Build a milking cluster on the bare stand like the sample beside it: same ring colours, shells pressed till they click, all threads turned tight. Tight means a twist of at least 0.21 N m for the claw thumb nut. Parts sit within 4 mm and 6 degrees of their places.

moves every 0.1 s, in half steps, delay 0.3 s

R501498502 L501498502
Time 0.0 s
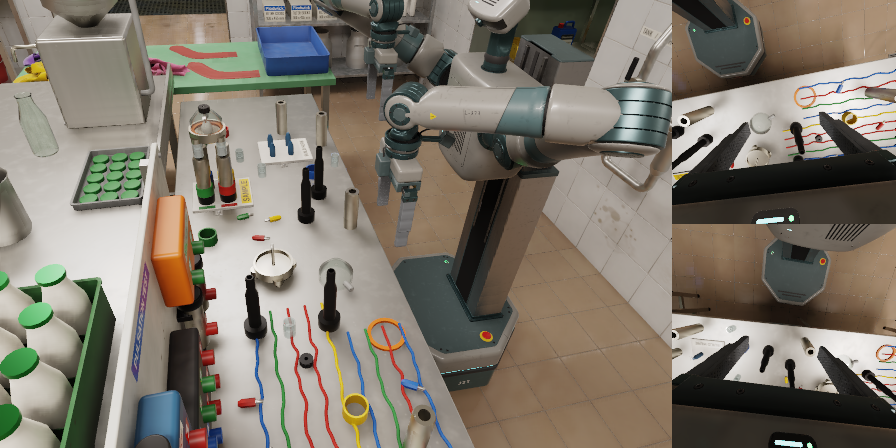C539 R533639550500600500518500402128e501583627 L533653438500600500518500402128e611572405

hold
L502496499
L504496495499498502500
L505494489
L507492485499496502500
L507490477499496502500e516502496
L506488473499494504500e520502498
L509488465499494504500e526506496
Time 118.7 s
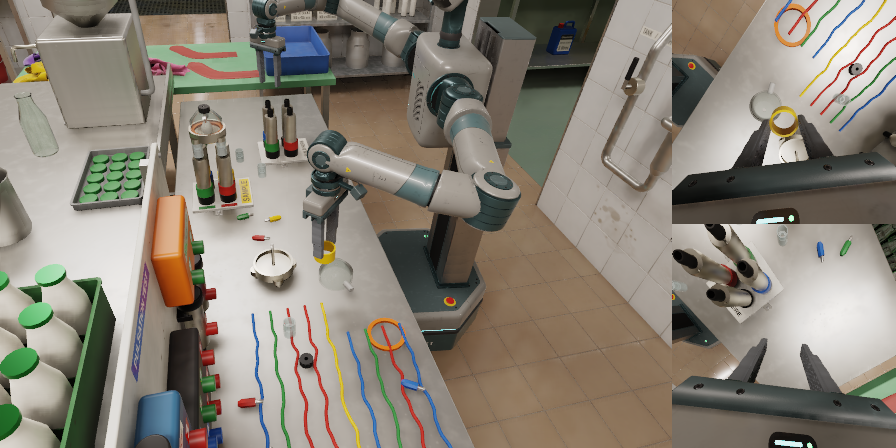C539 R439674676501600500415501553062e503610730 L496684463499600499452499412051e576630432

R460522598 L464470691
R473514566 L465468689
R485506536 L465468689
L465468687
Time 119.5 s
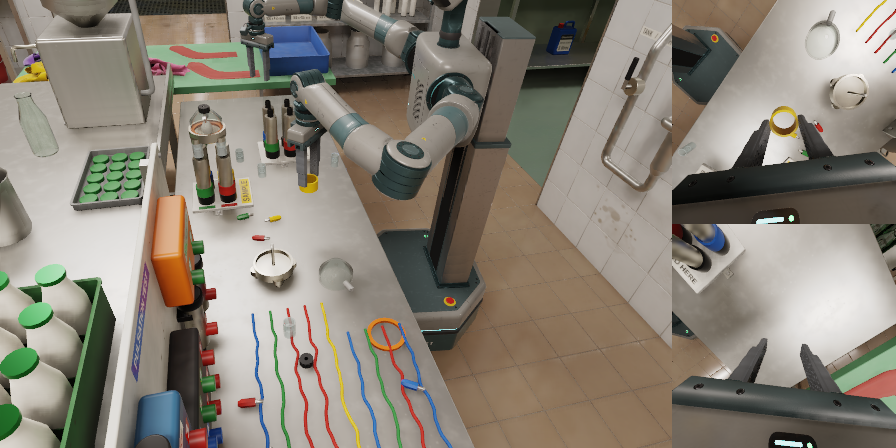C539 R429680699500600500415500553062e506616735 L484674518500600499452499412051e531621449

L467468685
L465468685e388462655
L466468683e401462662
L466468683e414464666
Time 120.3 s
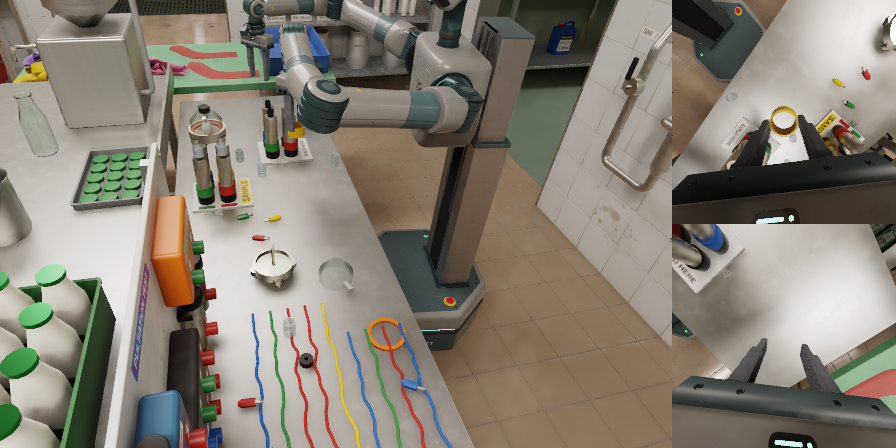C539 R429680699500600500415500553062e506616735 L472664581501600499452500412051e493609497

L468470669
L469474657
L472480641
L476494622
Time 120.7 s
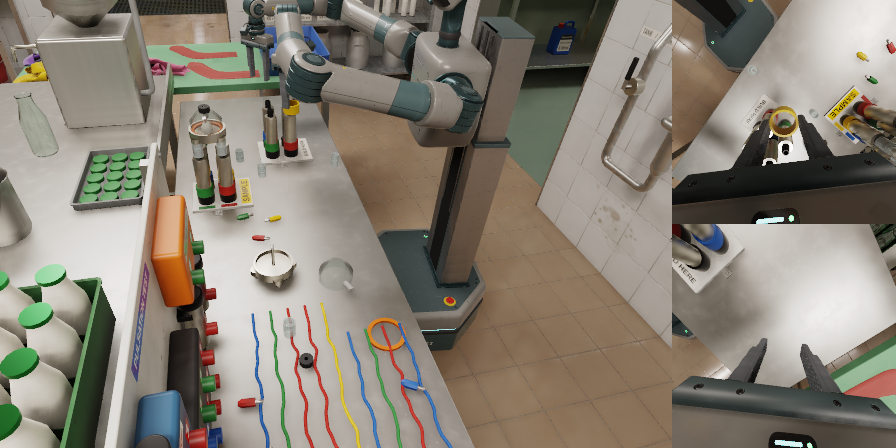C539 R429680699500600500415500553062e506616735 L467660607501600499452500412051e486604525

L481514598
L486534573
L489548545
L493550523e495530526
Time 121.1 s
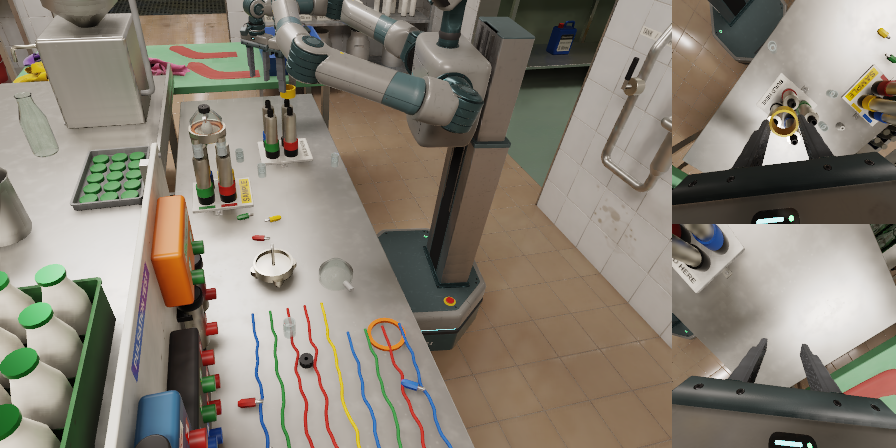C539 R429680699500600500415500553062e506616735 L462659630501600499452500412051e486604548

L498542508e496522511
L500528500
L502514498
hold
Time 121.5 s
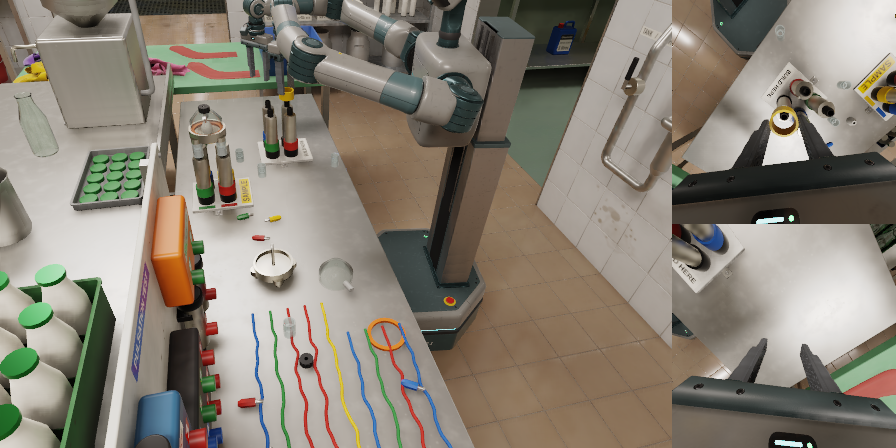C539 R429680699500600500415500553062e506616735 L461666634500600500452500412051e486608553

hold
hold
hold
hold
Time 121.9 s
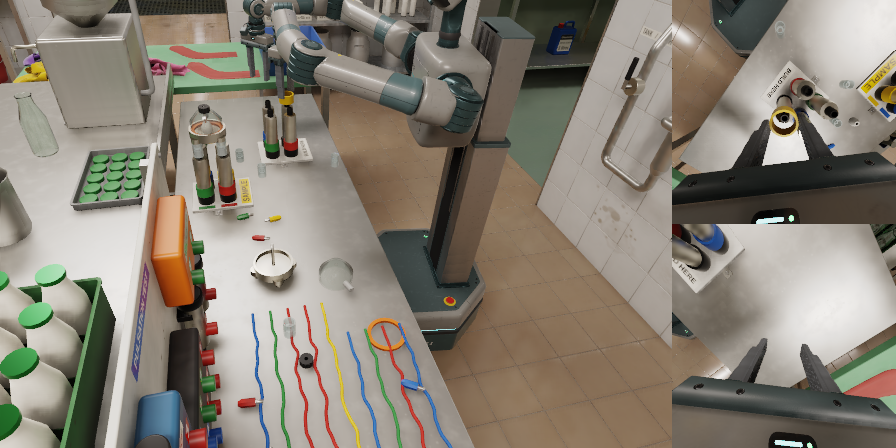C539 R429680699500600500415500553062e506616735 L461668634500600500452500412051e485609553

L503500496
R503496495 L504500493
hold
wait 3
L504512499
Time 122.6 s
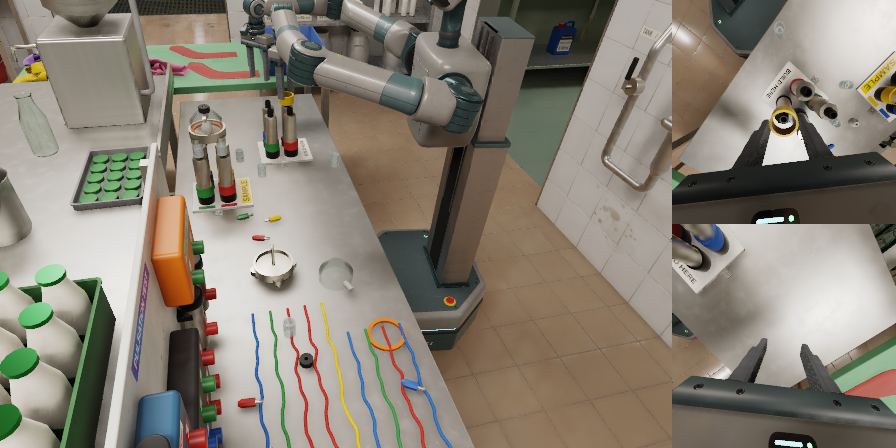C539 R429679698500600500415500553062e506616735 L461668634500600500452500412051e485609552

L505528497
L505550497
L505566497
L504588499
L502606498
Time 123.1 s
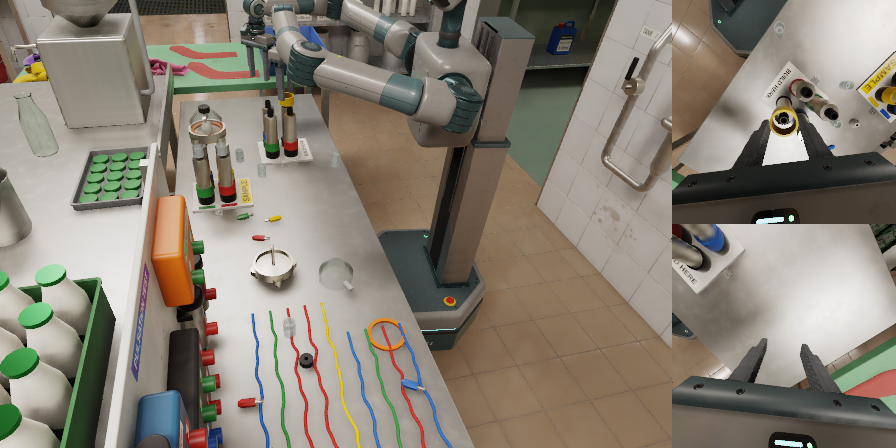C539 R429679699500600500415500553062e506616735 L461672633500600500452500412051e485611552

L502612498e492566500
L502606498e494562501
L502588498e497548504
Re495498495 L504572499e497544504
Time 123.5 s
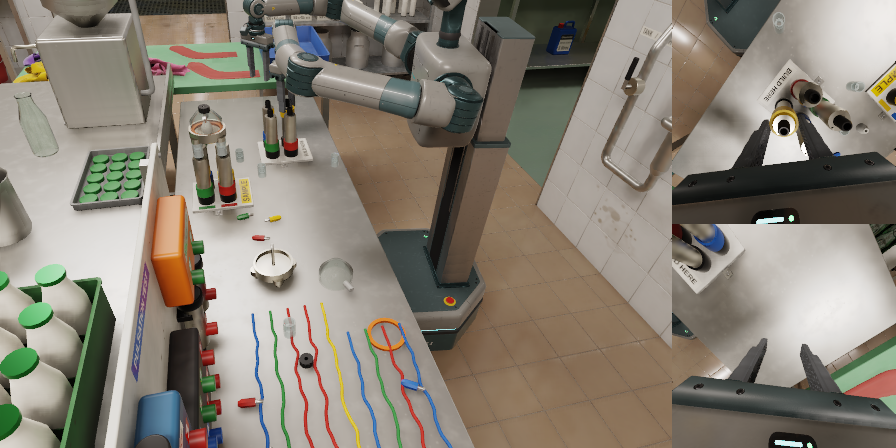C539 R429679698500600500415500553062e506616735 L461685634500600500452500412051e483621551

L502552498
L502536498
hold
L502510498
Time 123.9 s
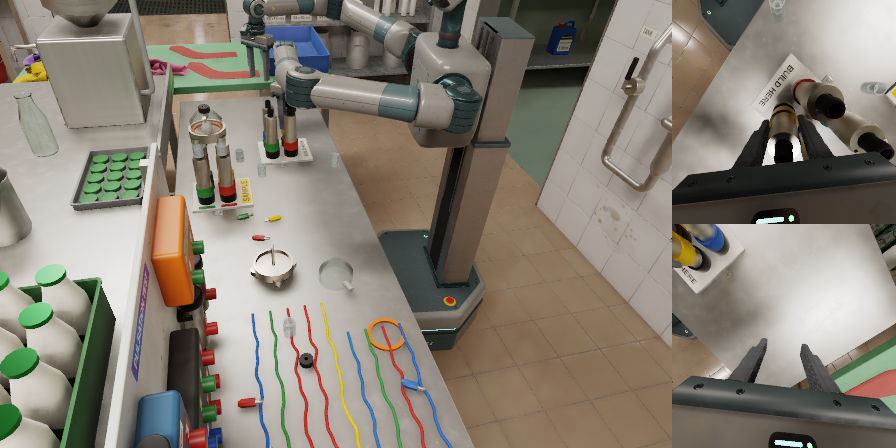C539 R429680699500600500415500553062e506616735 L461700634500600500452500412051e483628551

hold
hold
hold
hold
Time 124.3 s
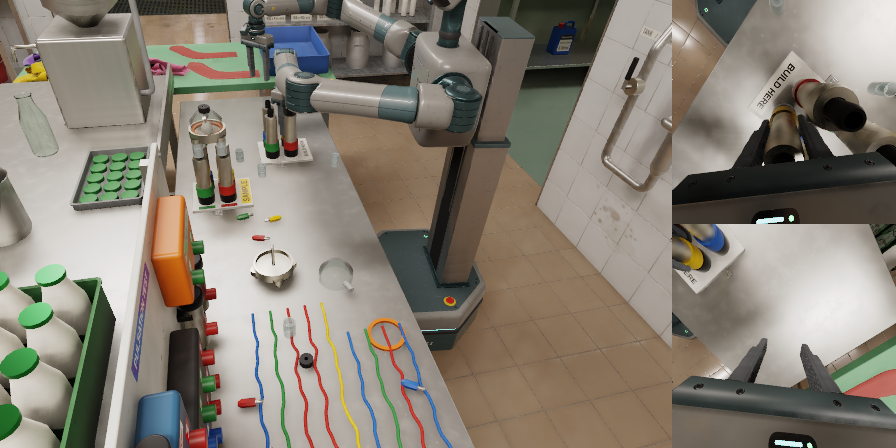C539 R429680698500600500415500553062e506615735 L462704634500600500452500412051e482629551

L502496498500500500510
L502492498
L502478498
R501498494500500500492 L502460498
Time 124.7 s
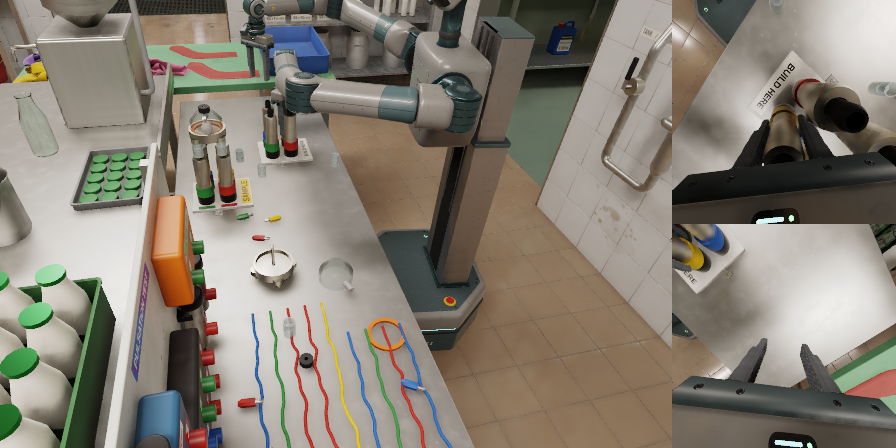C539 R429680698500600500415500553062e506615735 L462704634500600500452500412061e482630551

R500502482 L502426498
R498508461 L502394498
R496518426 L502360498e509420506
R492526395 L501340494e513406505
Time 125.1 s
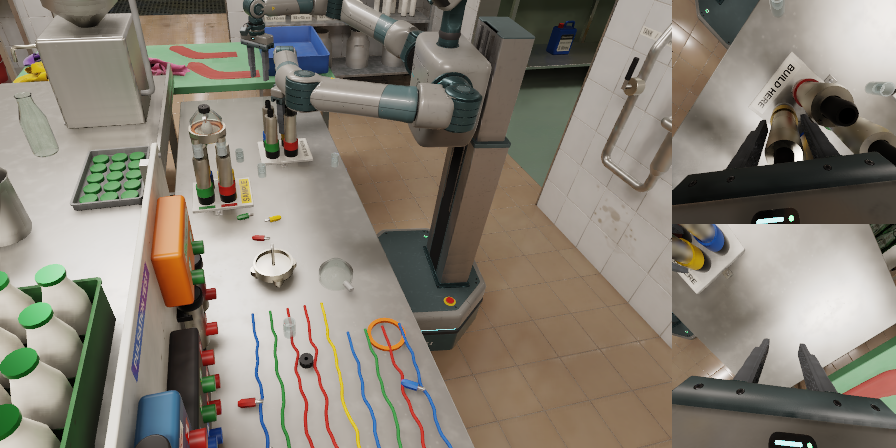C539 R429680698500600500415500553054e506615735 L462699634500600500452500412061e483627551

R488536363 L505334476
R486542342 L508348451
R485546330 L510396406
R484548325 L512448366500500500493
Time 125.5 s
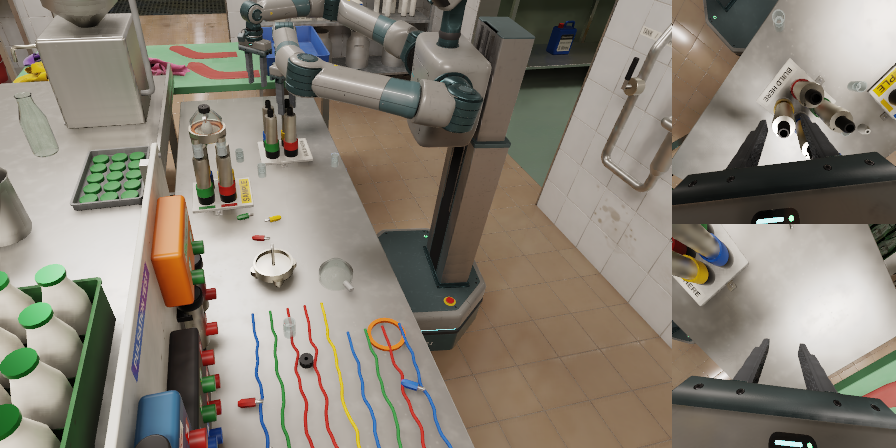C539 R427684684500600500415500553054e500616729 L461676633500600500452500412061e484613551

R484548325e425518385 L514494338e502506345
R484548325e428518378 L516518326e510516335
R485548328 L517528324e519526332
R487548328 L519532324e531528333
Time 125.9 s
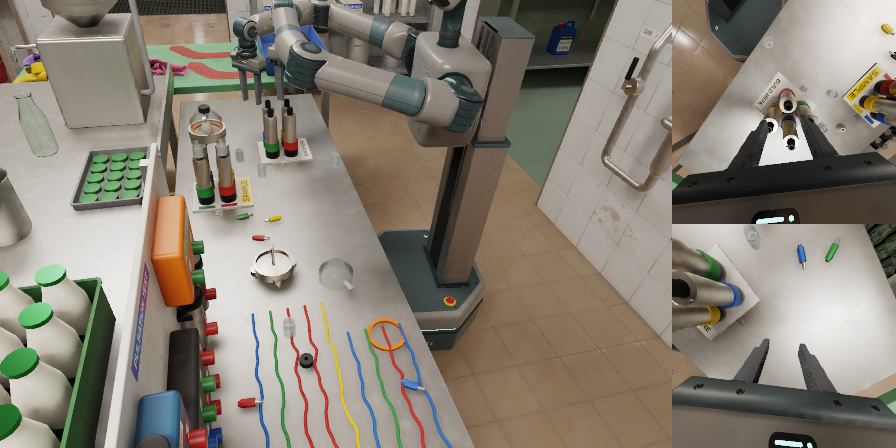C539 R424693654500600500415500553054e488619713 L463664612499600500452500412054e485607534

R487546338 L519534324
R487540349 L519534324
R489534371 L517532324
R490528394 L517532324
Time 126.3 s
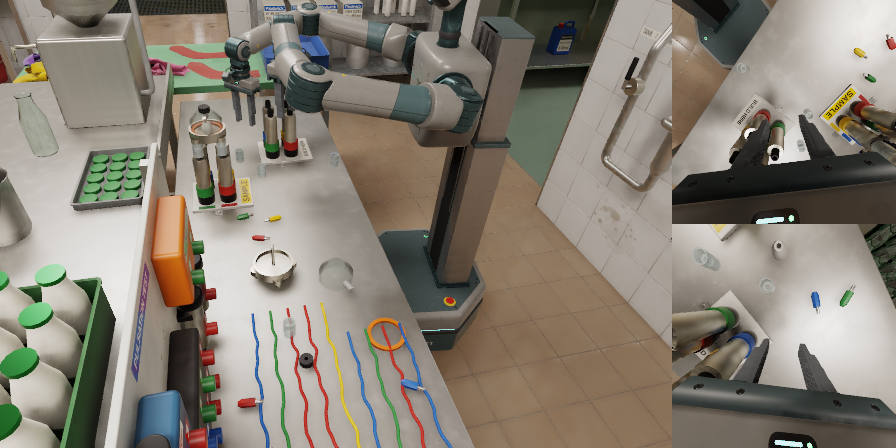C539 R421701627501600500415500553054e478622693 L465669584499600501452500412054e489610506

R495520424 L518532326e580534355
R496514446 L518532326e588532363
R500506469 L518532326e595532372
R501502486 L516532326e601534379
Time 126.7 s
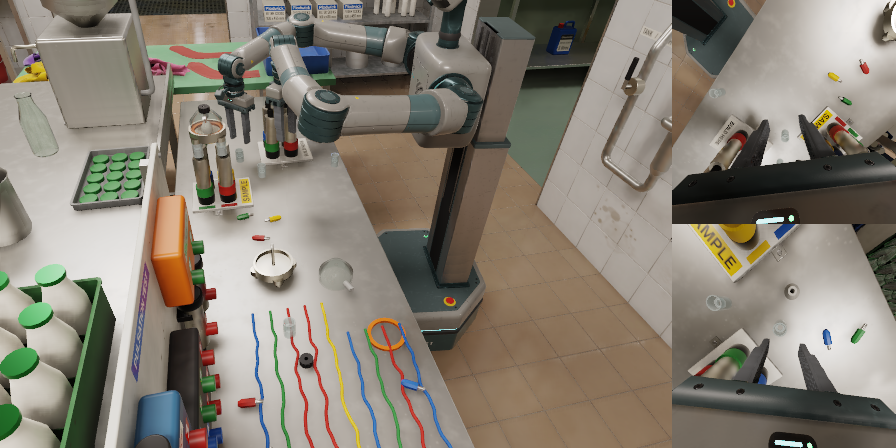C539 R420705610500600500415500553054e474626676 L467674556499600501452500412054e500616481

L516532328
L516532328
L516532328
L516532326
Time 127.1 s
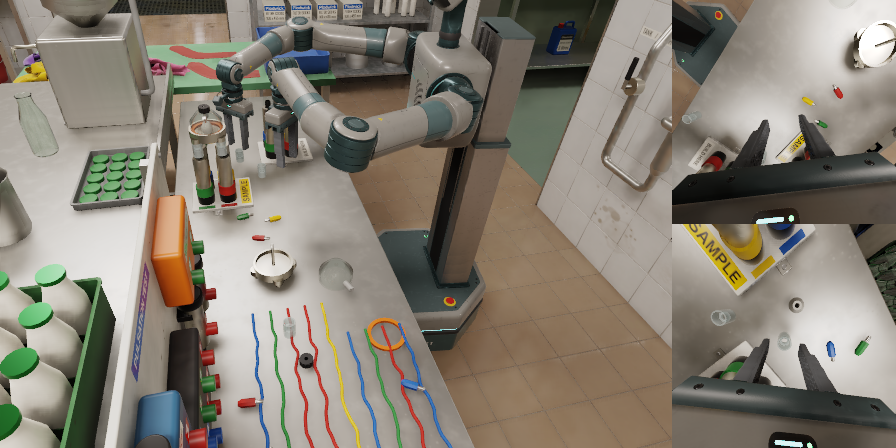C539 R419706607500600500415500553054e473626673 L469679532500600501452500412054e516621461

L516530326e608526430
L518530328e604522439
L518530328e598514450
L516530328
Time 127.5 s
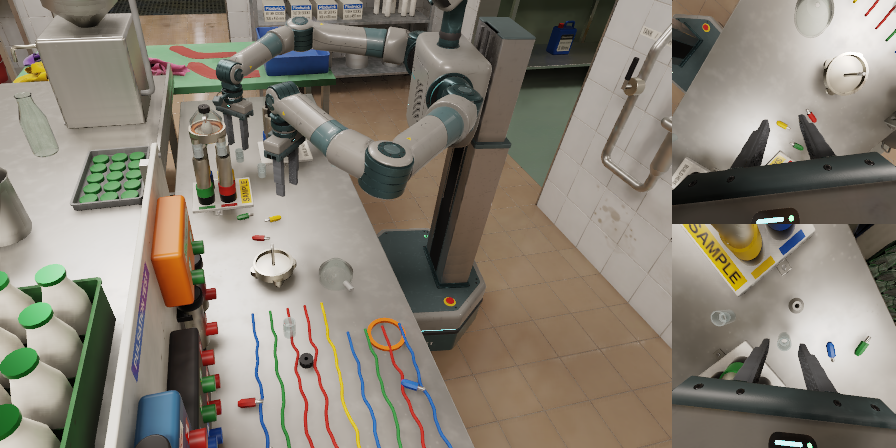C539 R419706607500600500415500553054e473626673 L472685500500600501452501412054e535626447

L516532328
L516530328
L516530328
L516530328
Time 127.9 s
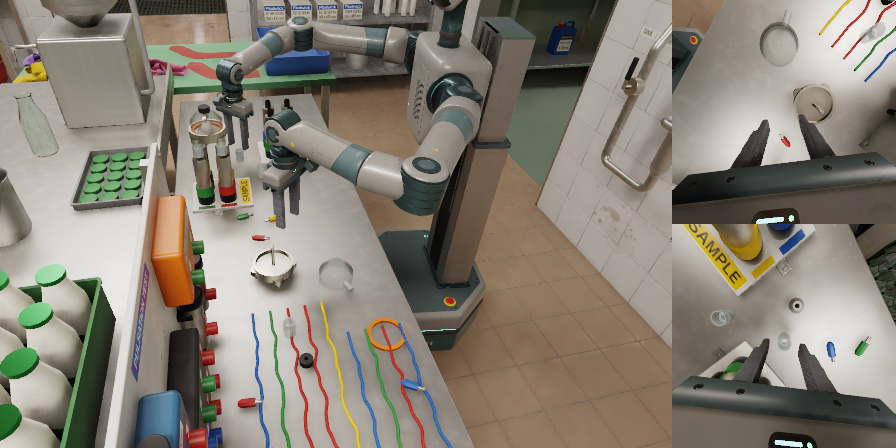C539 R419706607500600500415500553054e473627673 L474690472500600501452501412054e550629439

L516530328
L515530330e528508491
L516528338e515504495
L515526352e503504496
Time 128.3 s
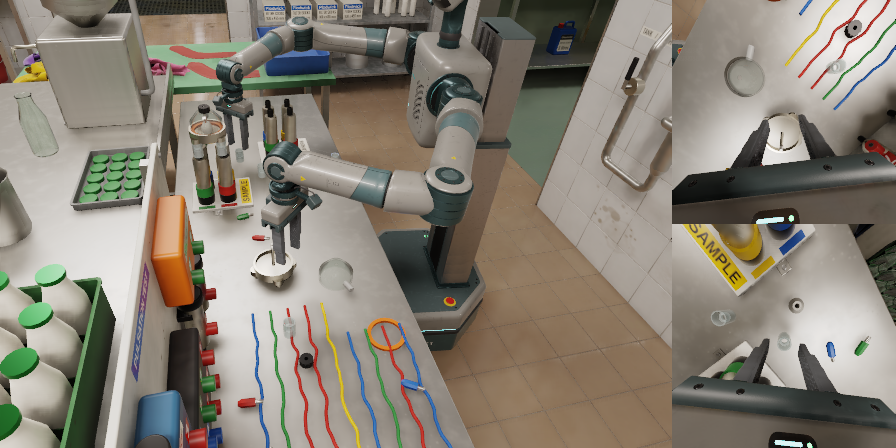C539 R419706607500600500415500553054e473627673 L476695448500600501452501412054e560632435

L512530378e492506500
L508534408
L503534442
L502530470
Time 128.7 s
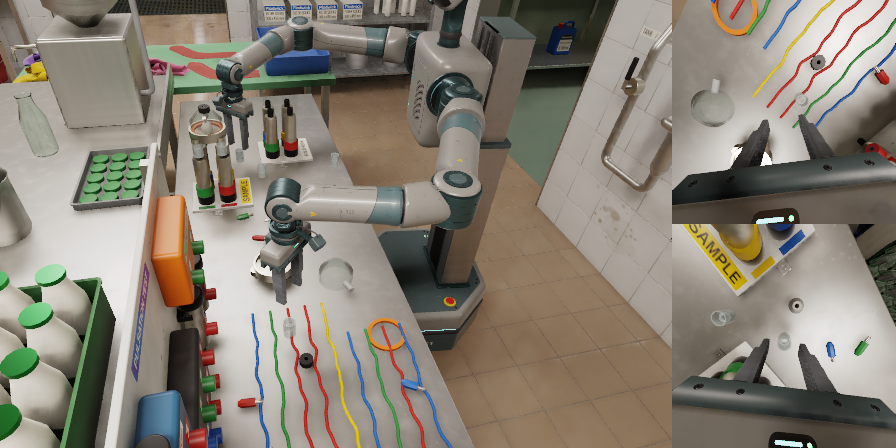C539 R419706607500600500415500553054e473626673 L479701421500600501452501412054e563632435

L500520488
L500510498
hold
hold
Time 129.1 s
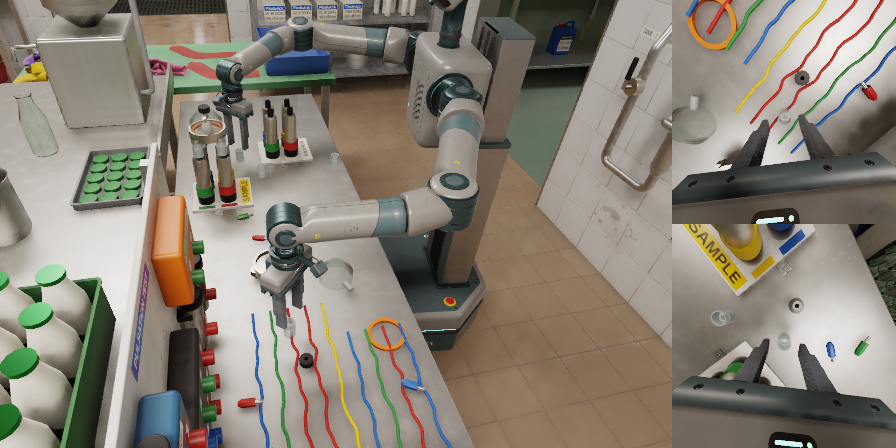C539 R419706607500600500415500553054e473626673 L479706415500600500452500412054e562634435

hold
hold
hold
L501496504
R501498504 L501494506
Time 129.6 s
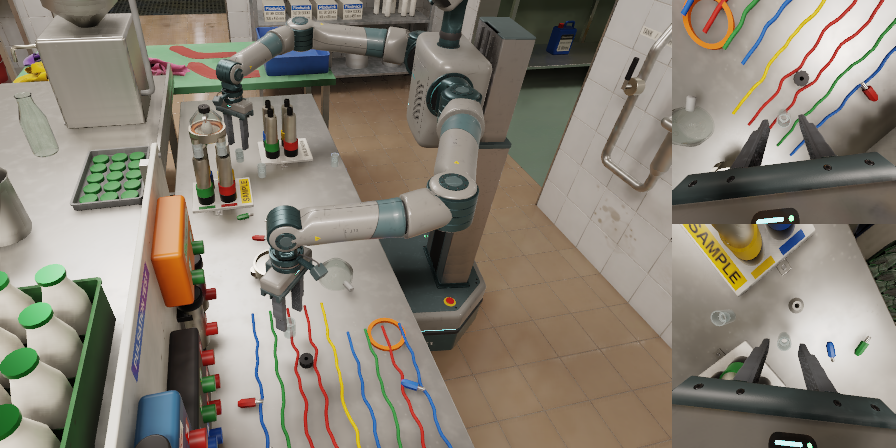C539 R419706607500600500415500553054e473626673 L479706415500600500452500412054e562634435

hold
hold
R503500505 L501496504
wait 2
R502512502
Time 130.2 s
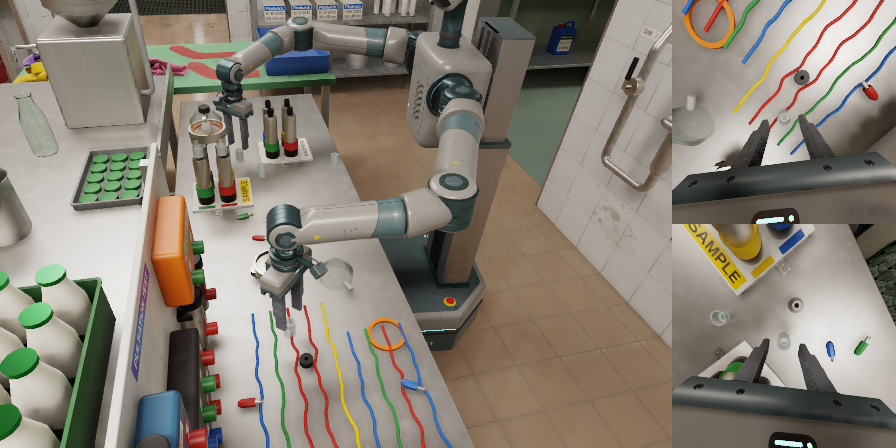C539 R419706608500600500415500553054e473626673 L479706416500600500452500412054e562634435

R502528502
R502542502
R502548502
R502540502
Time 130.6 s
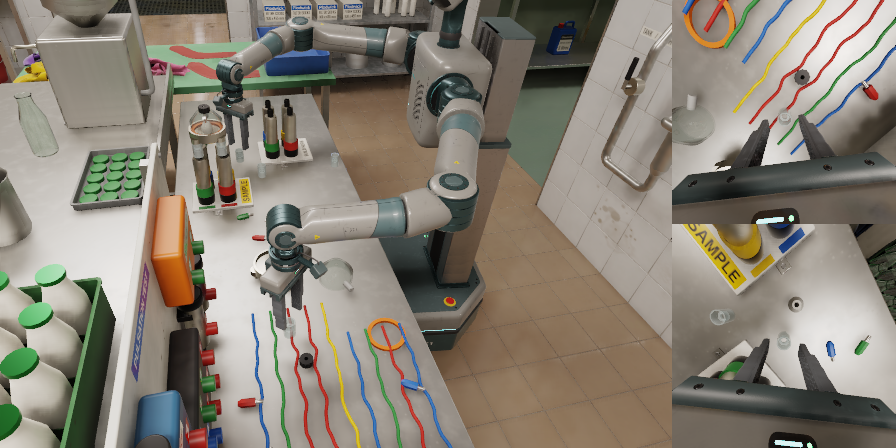C539 R419707608500600500415500553054e473627673 L479706416500600500452500412054e562634435

R502530500
R504518501
R504508501500500500471
hold
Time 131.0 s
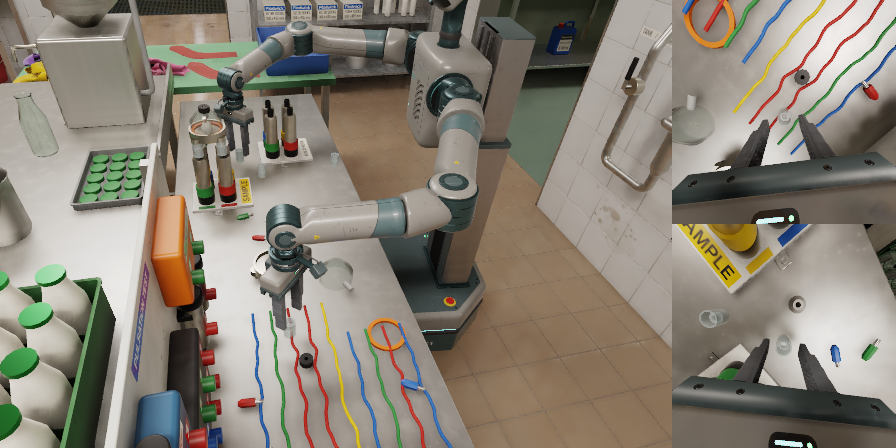C539 R419714608500600500415500553054e473632673 L479706416500600500452500412054e562634435

R502498502
hold
R502494502
R502480502
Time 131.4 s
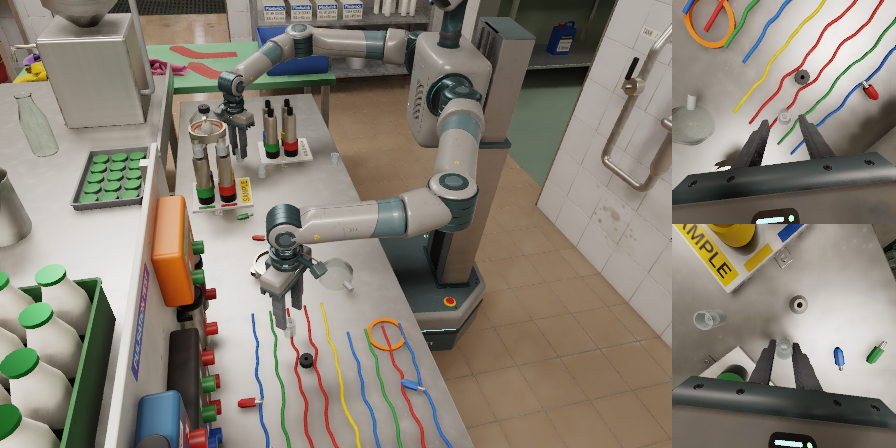C539 R419716608500600500415500553028e473632673 L479706416500600500452500412054e562634435

R502460502
R502426502
R504392503
R508360502
R517340505
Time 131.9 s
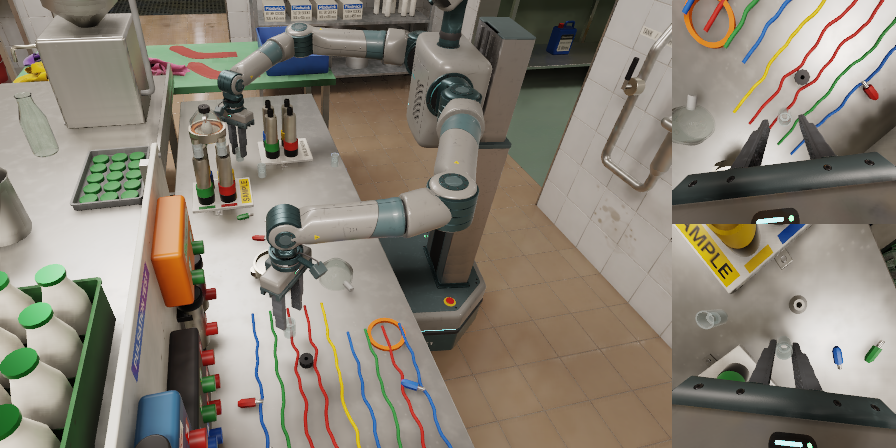C539 R419711608500600500415500553028e473630673 L479706416500600500452500412054e562634435

R535332507
R555334513e521404527
R582348518e528406542
R605364525
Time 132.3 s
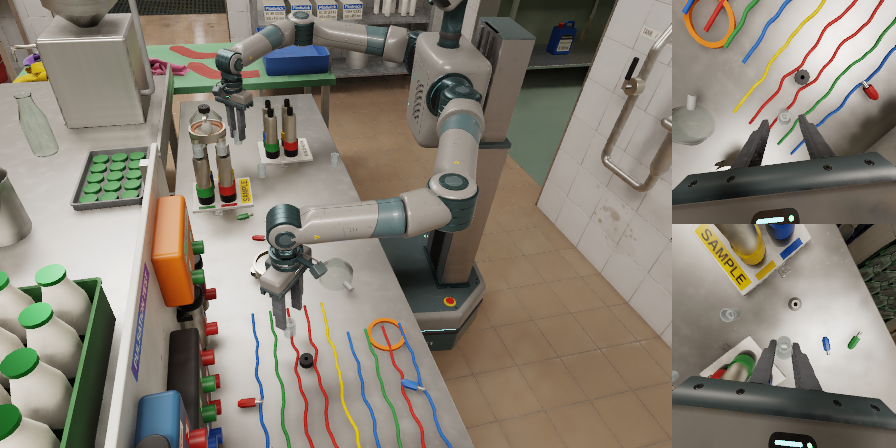C539 R421688608500600500415500553028e475617676 L479706416500600500452500412054e562634435

R629388528
R640408532
R640428532
R633446530
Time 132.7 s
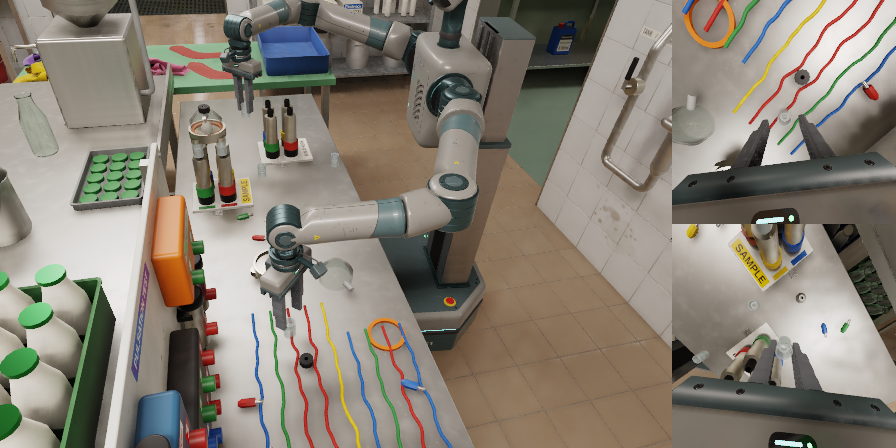C539 R436665611499600500415499553028e480602685 L479706416500600500452500412054e562634435

R615476525
R596504521
R568530516
R543544511e501516516
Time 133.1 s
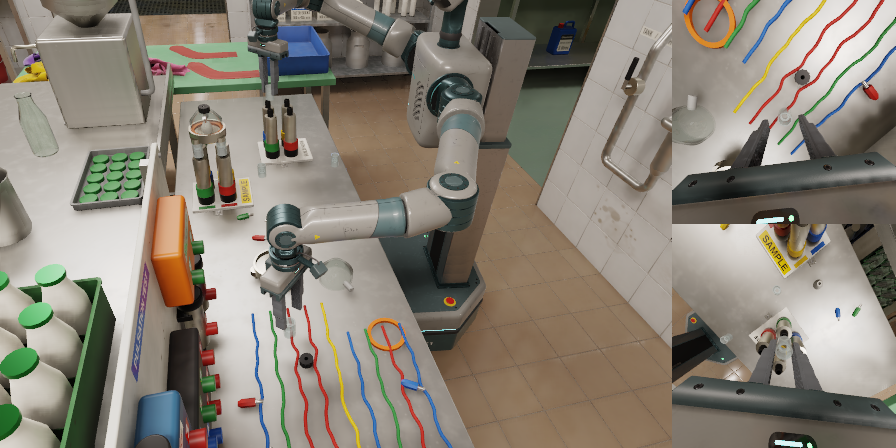C539 R456656615499600500415499553028e486595696 L479706416500600500452500412054e562634435

R522544504
R509536504
hold
R504510503
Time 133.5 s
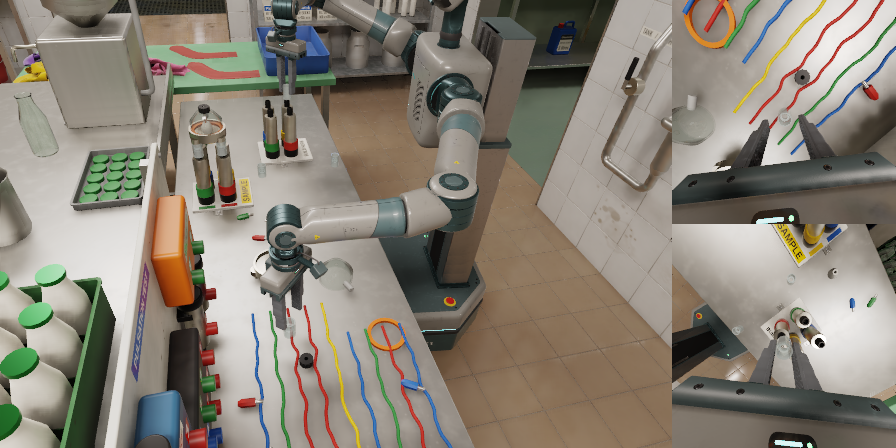C539 R465661617500600500415500553028e487597700 L479706416500600500452500412054e562634435

hold
hold
hold
R502508500
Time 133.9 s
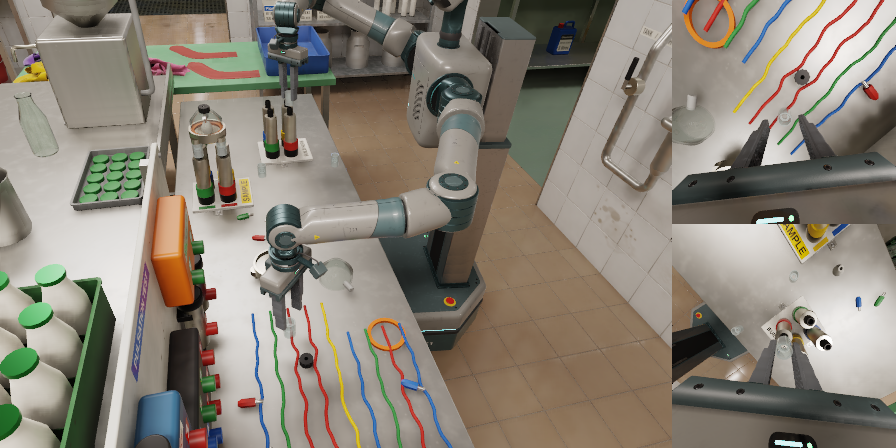C539 R465664617500600500415500553028e487598700 L479706416500600500452500412054e562634435

R502520500
R502530500
R502536502
R504532503
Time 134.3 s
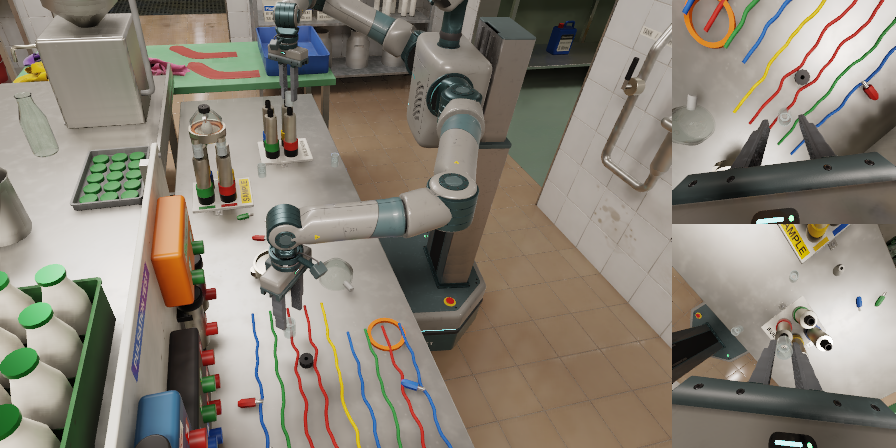C539 R466665617500600500415500553028e486599700 L479706416500600500452500412054e562634435

R504524503
R502514502
hold
hold
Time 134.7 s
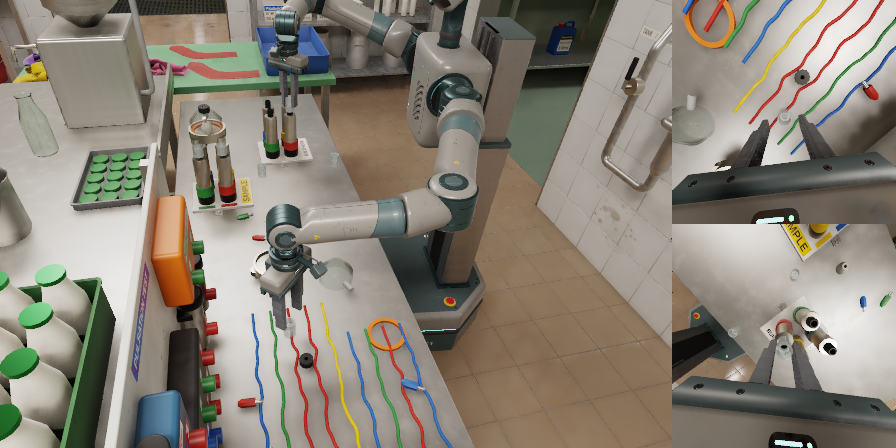C539 R466671617500600500415500553028e485602700 L479706416500600500452500412054e562634435

hold
hold
R504496503500500500512
R504492503
R504480503
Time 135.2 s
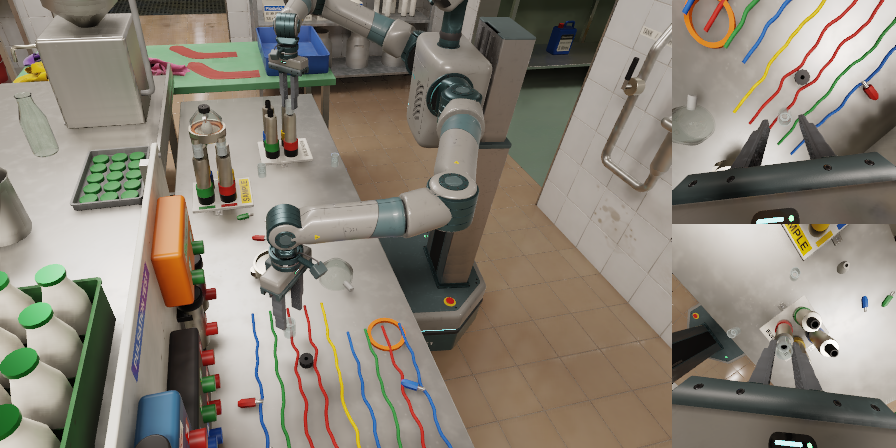C539 R465671617500600500415500553028e485602700 L479706416500600500452500412054e562634435

R502464500
R496432499
R485408495e510452482
R451422482500504500500
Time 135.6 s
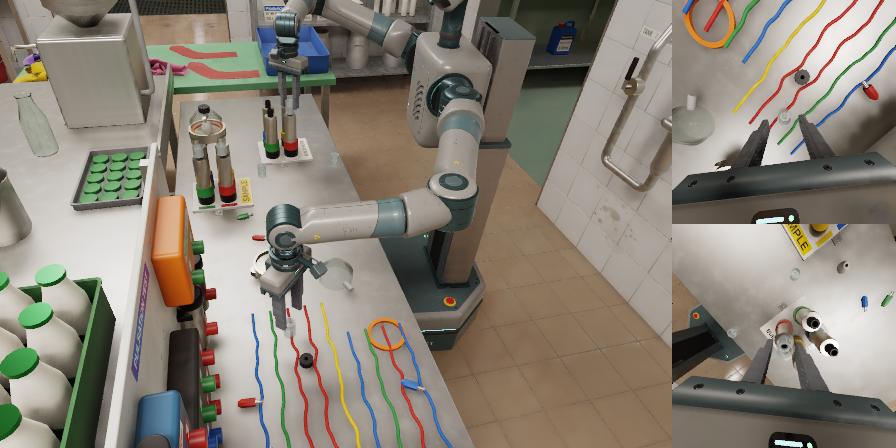C539 R466670617500600500415500553040e486601700 L479706416500600500452500412054e562634435

R415456467500510500514
R389516455500514500500
R377564451500518502500
R377596453500518502500
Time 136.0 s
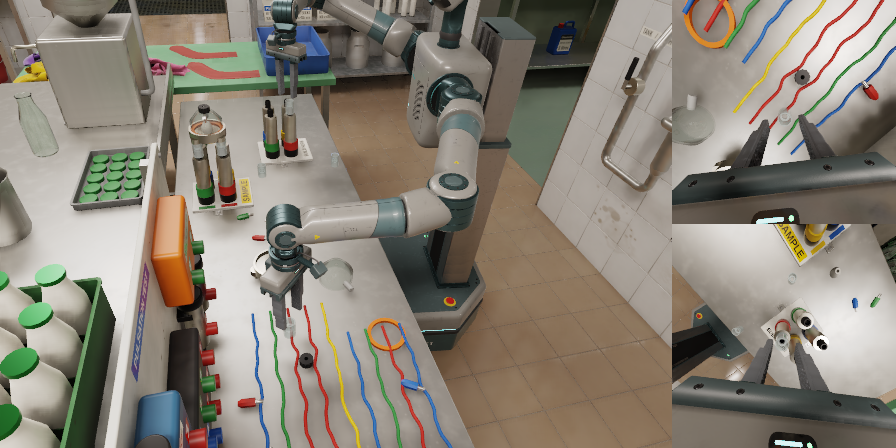C539 R459657615500600500416500554055e486595695 L479706416500600500452500412054e562634435

R379610453500518502500
R378614455500516502500
R379616454499516504500
R379616454501518504500
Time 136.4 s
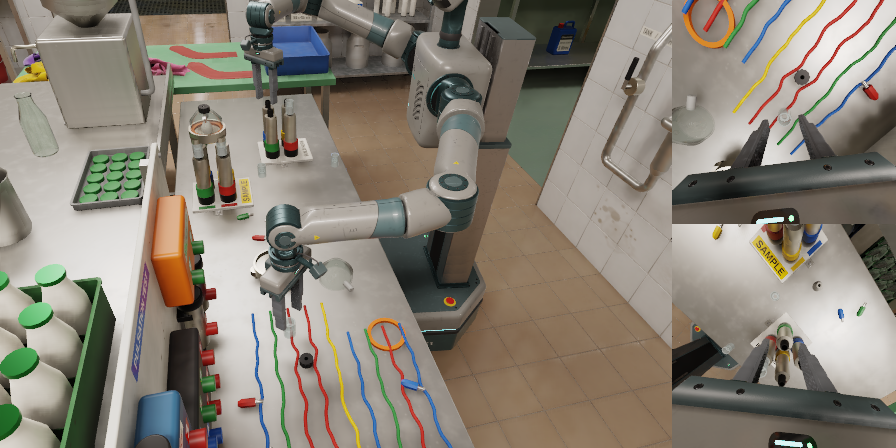C539 R442667608501600500421501561054e479604682 L478706416500600500452500412054e562634435

R383616454499518504500
R394612459499516504500
R411610466499512504500
R433600477
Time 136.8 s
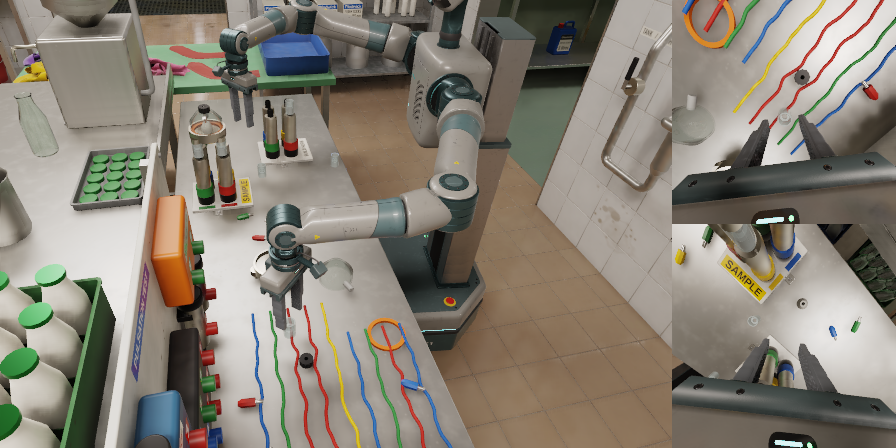C539 R423685600501600500427501569054e473616665 L479706416500600500452500412054e562634435

R458588486
R477570493
R490550498
R498530500
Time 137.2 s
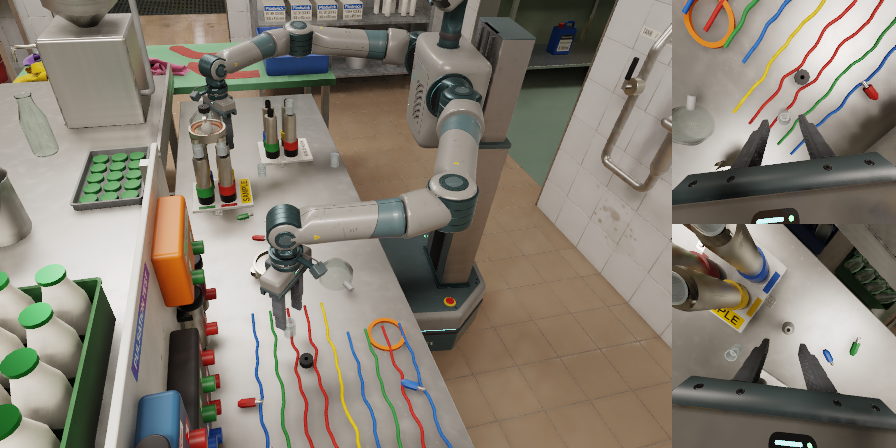C539 R409702594501600500432501573054e472628649 L479706416500600500452500412054e562634435

hold
hold
hold
hold
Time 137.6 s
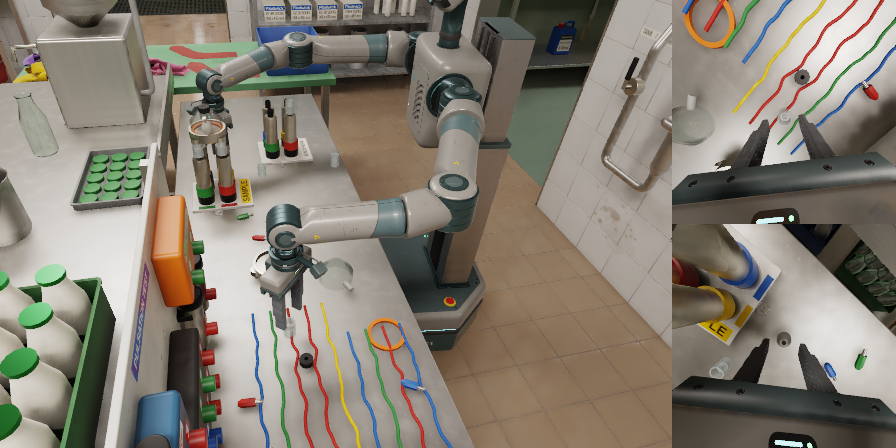C539 R406710593500600500432500573054e473633647 L479706416500600500452500412054e562634435

R503512505
R502528502
R502542502
R502548502
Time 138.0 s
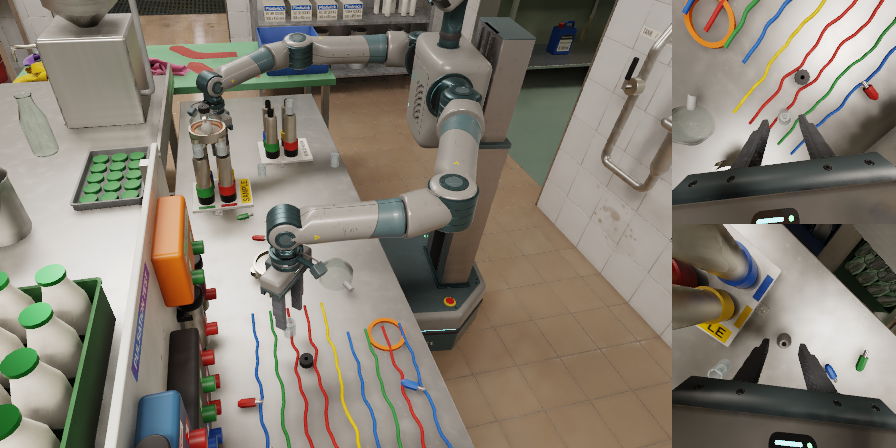C539 R406711593500600500432500573054e473633647 L479706416500600500452500412054e562634435

R502542502
R504530503
R504518503
hold
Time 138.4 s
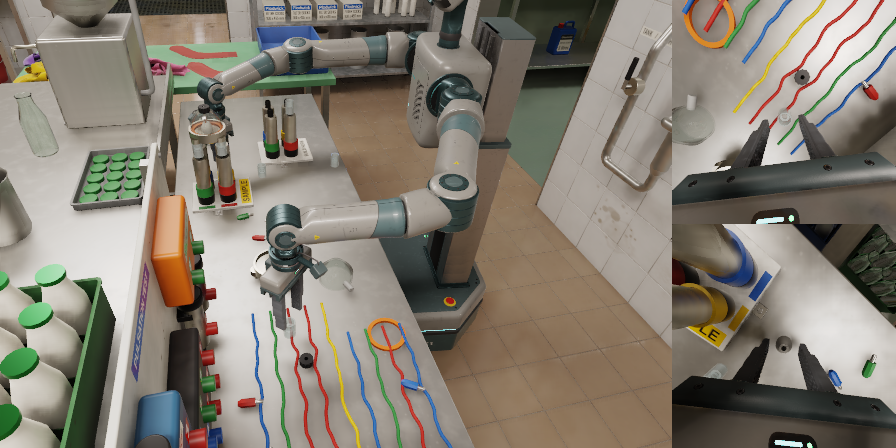C539 R406718593500600500432500573054e473637646 L479706416500600500452500412054e562634435

hold
hold
hold
R504498501500500500472
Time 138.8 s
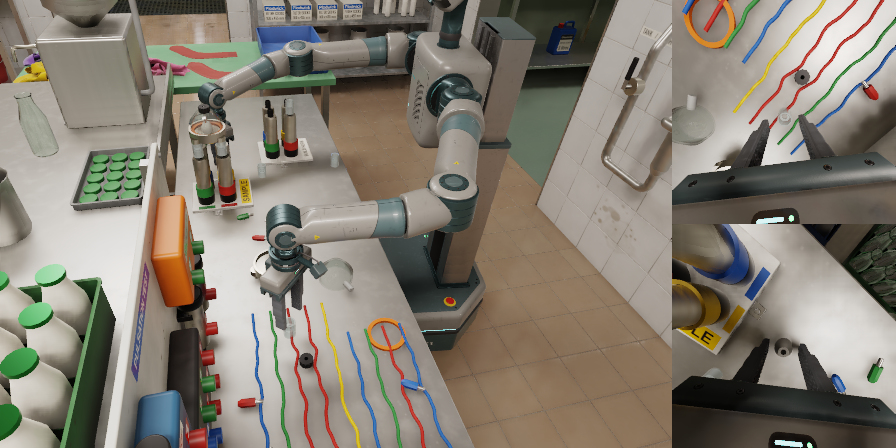C539 R406720593500600500432500573054e473639646 L479706416500600500452500412054e562634435

hold
hold
hold
R502488502
R502472502
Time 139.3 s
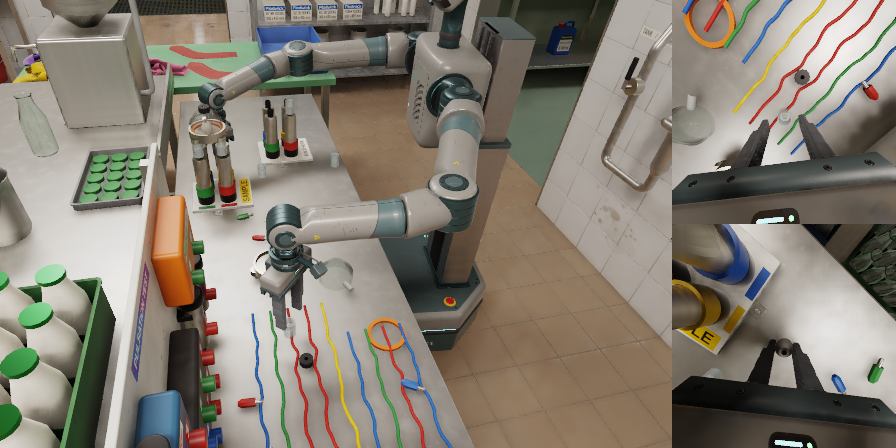C539 R406720593500600500432500573031e473639646 L479706416500600500452500412054e562634435

R502442509
R507408518
R511390549
R517388589e497422597
